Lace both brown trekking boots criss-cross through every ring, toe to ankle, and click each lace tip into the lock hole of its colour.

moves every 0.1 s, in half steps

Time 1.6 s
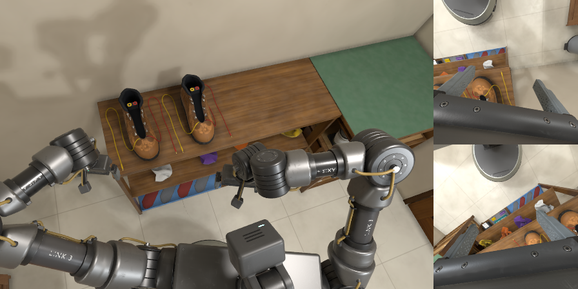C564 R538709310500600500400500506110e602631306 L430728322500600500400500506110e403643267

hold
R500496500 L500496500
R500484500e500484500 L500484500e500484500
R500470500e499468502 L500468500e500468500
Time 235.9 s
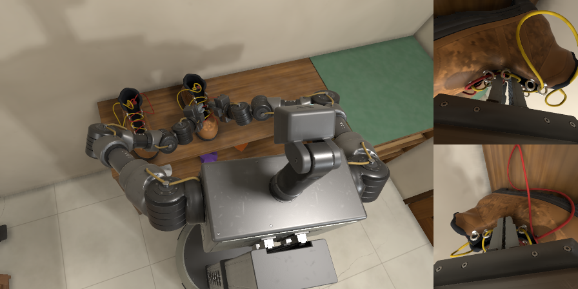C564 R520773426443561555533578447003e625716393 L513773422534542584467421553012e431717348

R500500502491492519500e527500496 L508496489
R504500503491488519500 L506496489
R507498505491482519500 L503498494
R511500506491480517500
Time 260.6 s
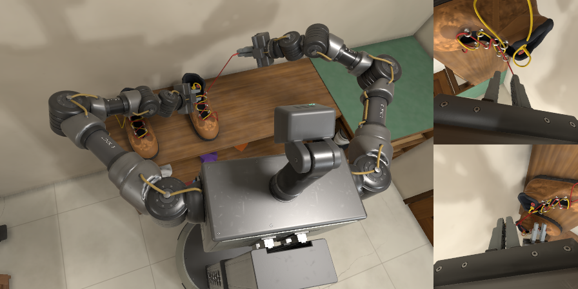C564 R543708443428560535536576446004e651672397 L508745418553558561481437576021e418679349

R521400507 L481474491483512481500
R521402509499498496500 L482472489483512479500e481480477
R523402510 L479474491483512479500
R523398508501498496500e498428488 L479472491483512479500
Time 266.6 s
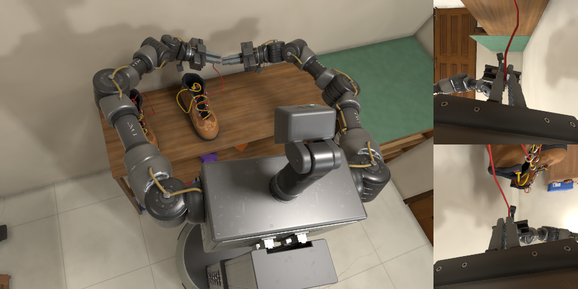C564 R530726446404526491513517402004e633699398 L528722446591538519487483598011e443679370

hold
R500498498500498500500
hold
R498500498500498500510
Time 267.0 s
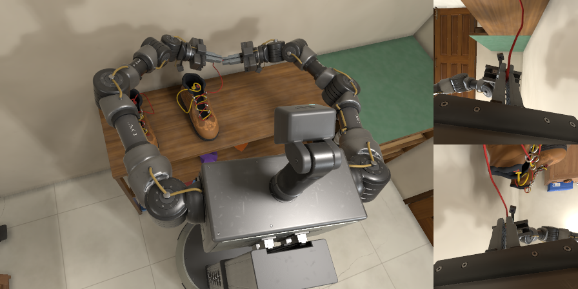C564 R530726447404526491514517402004e633699398 L528722446591538518487483598004e443679370

hold
hold
hold
R502500500
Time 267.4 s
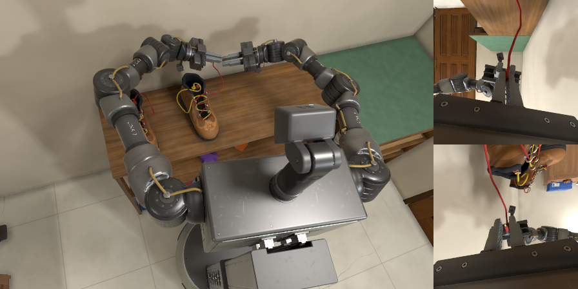C564 R530726446404526491514517403014e633699398 L528722446591538519487483598004e443679370

R514504504
R523510506 L498500498500498500500e496494501
R520510501501500496500 L494506497493488507500e487484492
R512508498504500490500 L487512494486478514500
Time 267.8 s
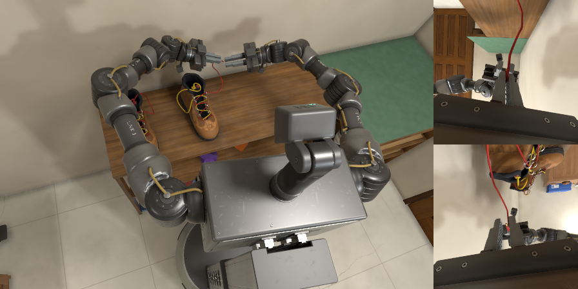C564 R533728447404528491515517403014e635699398 L527723446588541522482486597004e442677370

R507504495504500488500 L481514491483474516500
R505506495504500488500 L478516488483474516500
R505506497502500490500 L480516489483474518500
R506506499502500490500 L481516491483474518500
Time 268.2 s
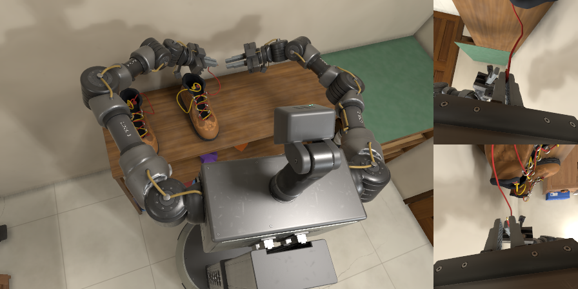C564 R534729446407536491516518403014e636696398 L523726443577555533464495593004e437673367

R509506497504500490500 L483516491483474518500
R507506497504498488500 L481516491481474517500
R507506497504498488500 L480516489481474517500e502468500
R505504497504500488500e506478503 L480516489483474516500e510468504
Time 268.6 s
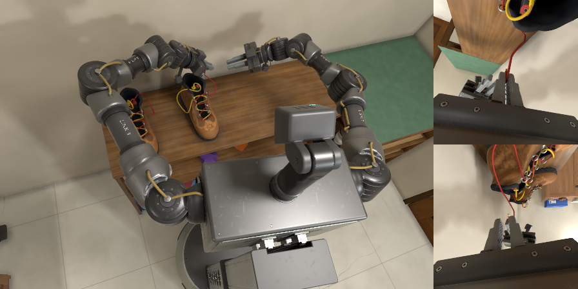C564 R536730446410542492518519404014e636693399 L519729442564567538449501586004e437668367

R503504494502500486500 L481520491483474516500e513474506
R499502492502500486500 L483524493483474518500e520482511
R495502491504500485500 L483526495483474518500e526482514
R497502493504500485500 L481526495483474518500e526486514
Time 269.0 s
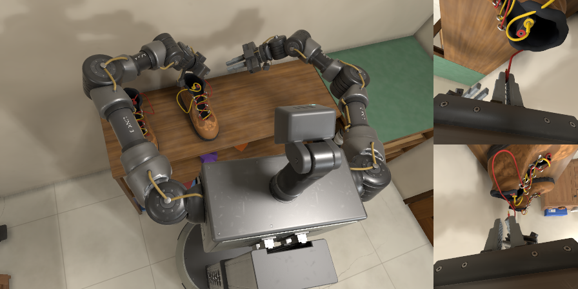C564 R535731444415553493520520404014e636689400 L515735440546579540431504572004e440663368

R497502493504498485500 L481526493481474517500e534484518
R497502491504498485500 L481526493481472517500
R497502491505498483500 L481526493483472518500
R497502491505500483500 L481526491483474516500
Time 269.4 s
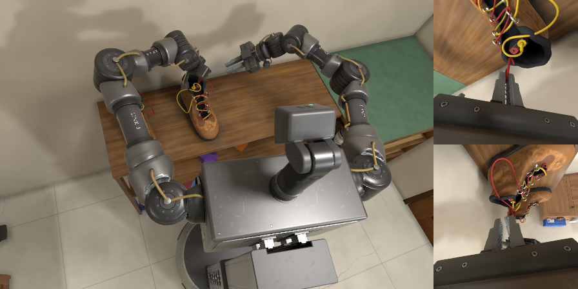C564 R535731443422563494524520405014e633684401 L510740439528589536417503556004e448660372

R497500493504500485500 L481524491483474516500
R497500493504500485500 L481524491483476516500
L489522494490484511500
L496522497
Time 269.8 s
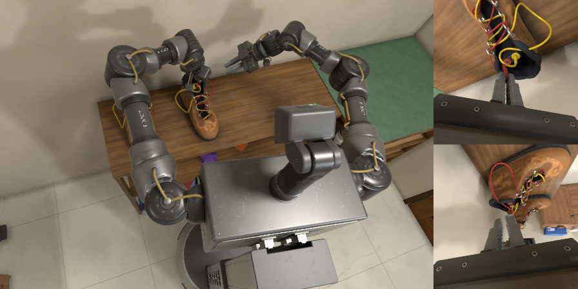C564 R535731442428569496525521406014e631680402 L507745437515594531410500544005e455660375

R500502498 L500524498
L500520500
L500512500
hold
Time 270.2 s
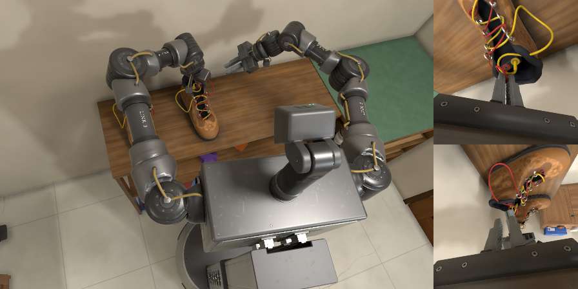C564 R534732442428569496525521406014e631680402 L507749437515594531410500544005e455663376

hold
hold
hold
hold
